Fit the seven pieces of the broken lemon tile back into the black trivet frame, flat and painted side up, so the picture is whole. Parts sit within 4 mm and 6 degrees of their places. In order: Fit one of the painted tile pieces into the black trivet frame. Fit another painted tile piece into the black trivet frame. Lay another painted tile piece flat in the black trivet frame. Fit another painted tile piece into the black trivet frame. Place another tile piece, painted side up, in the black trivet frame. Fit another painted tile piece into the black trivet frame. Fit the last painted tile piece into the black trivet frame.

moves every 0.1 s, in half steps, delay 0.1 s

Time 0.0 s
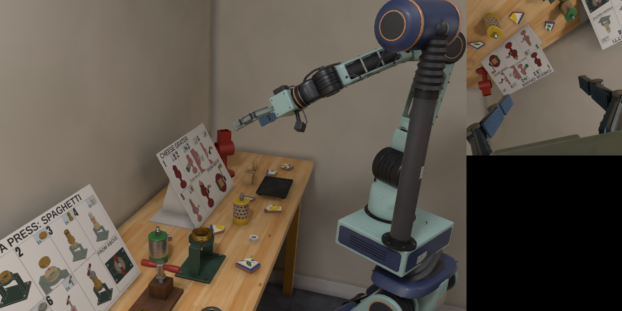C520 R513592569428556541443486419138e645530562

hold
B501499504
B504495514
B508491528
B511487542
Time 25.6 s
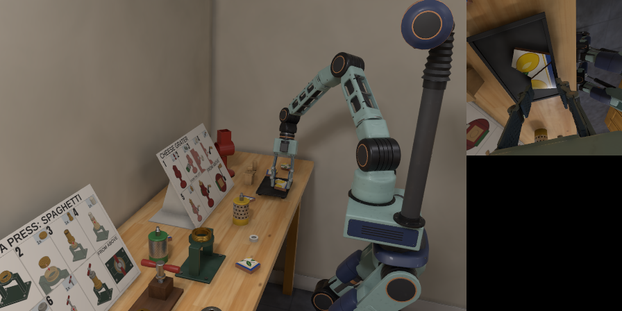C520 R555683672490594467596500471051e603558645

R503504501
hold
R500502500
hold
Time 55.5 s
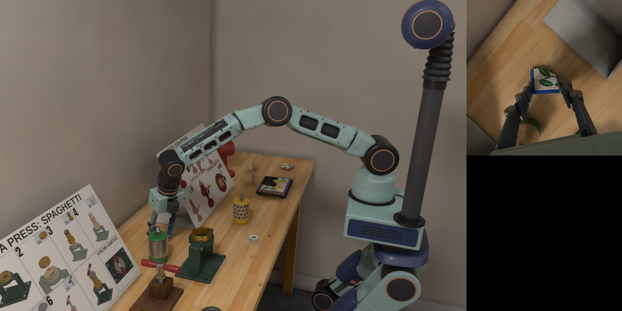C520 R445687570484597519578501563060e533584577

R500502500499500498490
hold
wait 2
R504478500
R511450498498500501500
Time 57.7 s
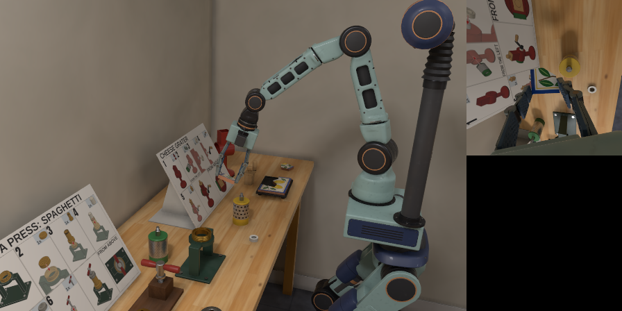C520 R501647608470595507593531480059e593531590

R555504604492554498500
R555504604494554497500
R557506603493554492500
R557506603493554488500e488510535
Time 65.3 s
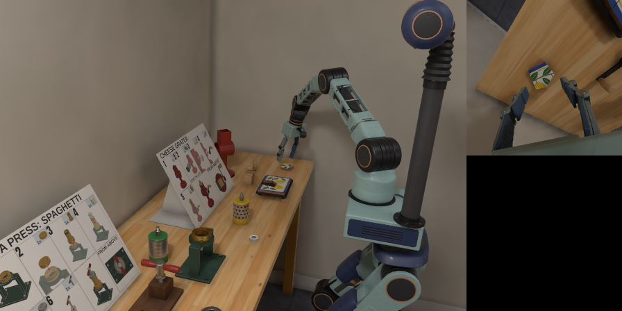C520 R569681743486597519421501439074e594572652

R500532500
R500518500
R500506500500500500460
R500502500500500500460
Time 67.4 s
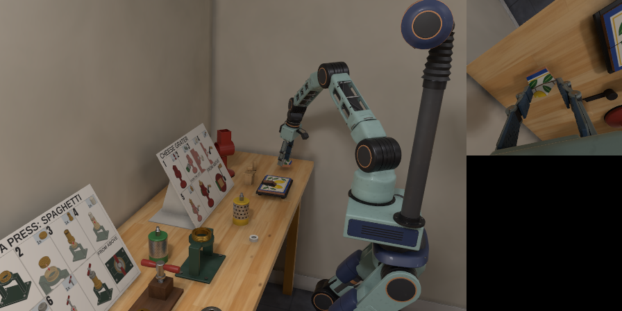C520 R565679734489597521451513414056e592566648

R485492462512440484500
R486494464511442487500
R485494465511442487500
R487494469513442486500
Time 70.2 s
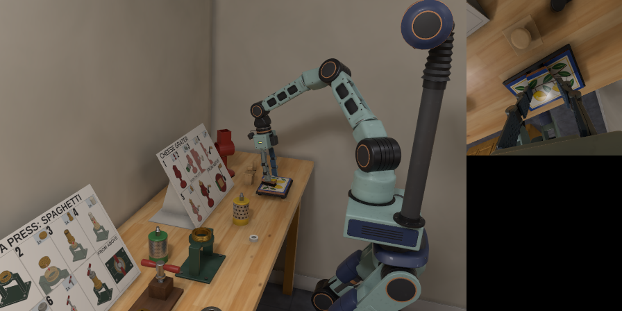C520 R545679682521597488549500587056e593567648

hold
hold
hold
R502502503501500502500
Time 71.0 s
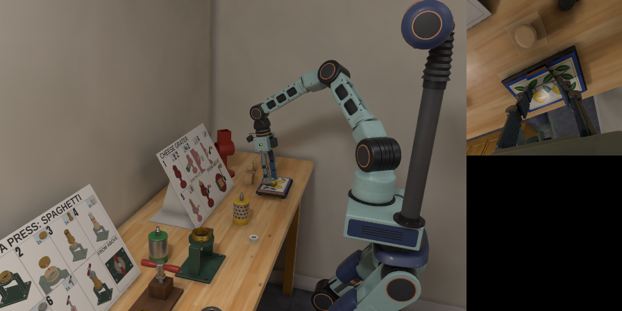C520 R545680682521597489547500588056e593567649

hold
R499502498
hold
R499504498
R499506498
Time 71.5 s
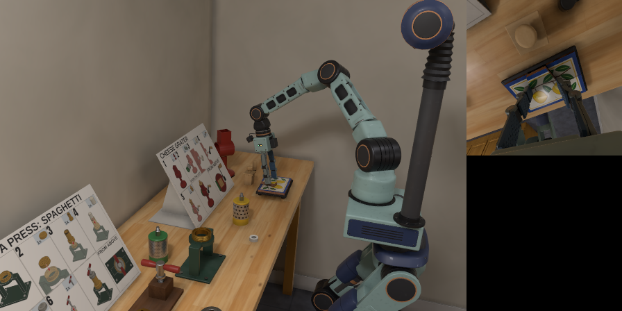C520 R545681682521597489547500588056e593567649

R502508499
R502508499
hold
hold
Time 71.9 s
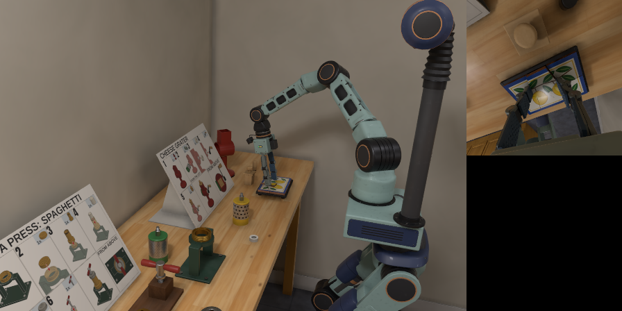C520 R545682682521597489547500588056e592568649

hold
R503500501
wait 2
R500500500500502500510
R500500500500502500507
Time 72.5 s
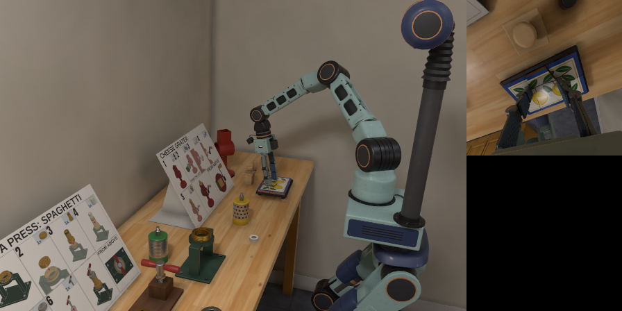C520 R546682682521597489547500588056e593567649

hold
hold
R500498500
R500484500
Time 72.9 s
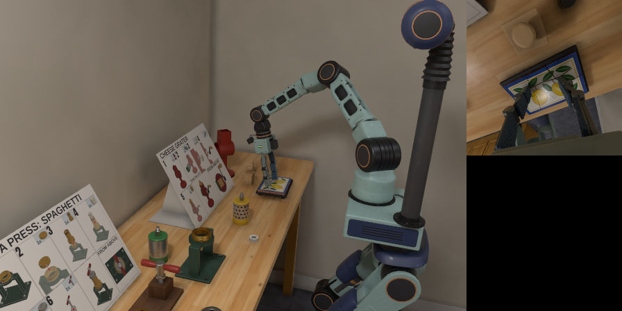C520 R546682682521597489548500588064e593567649

R502468499501500502536
R507454492509498511500e536450475
R514444480519498521500e562418451
R524434465529500530500
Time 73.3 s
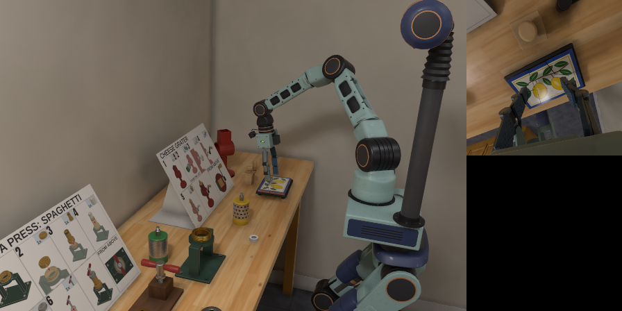C520 R547675681516599494547498588080e596562646

R530430455533500537500
R534434451531498533500
R534442451525498527500
R525456460516500521500
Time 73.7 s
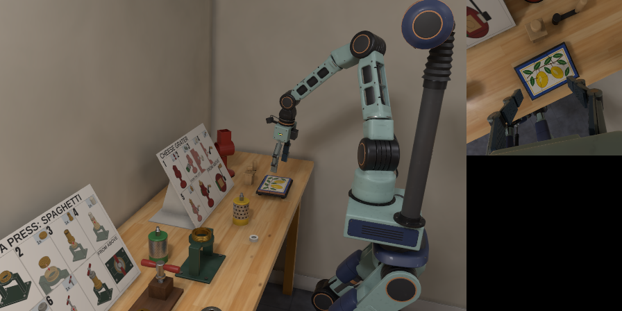C520 R554659670489597520548488587100e614534614

R518472476509500511500
R508486491
hold
hold
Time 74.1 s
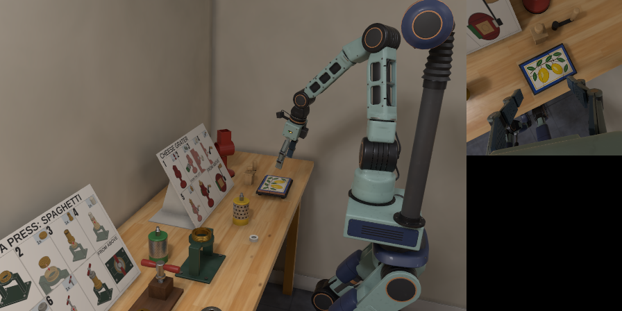C520 R557655666484596524548486586100e616530605

R500502500500500500500
hold
hold
hold
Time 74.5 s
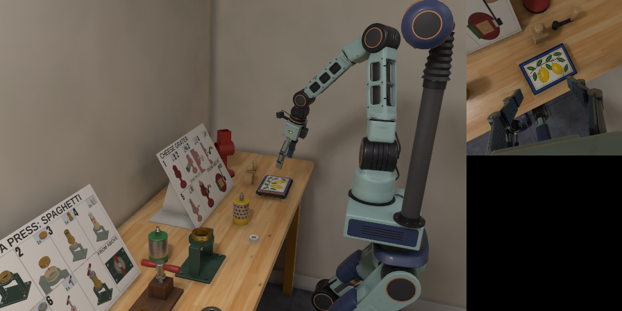C520 R557655666484596524548487587100e616530605

hold
hold
hold
hold
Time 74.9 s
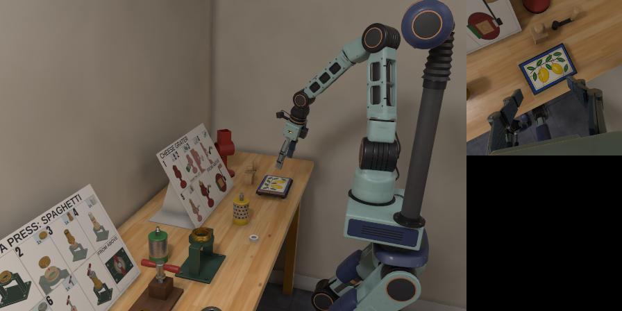C520 R557655667484596524548487587100e616530605

hold
hold
hold
hold
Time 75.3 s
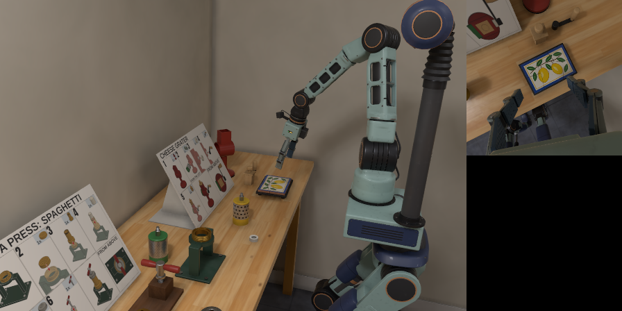C520 R557655667484596524548487587100e616530605

done
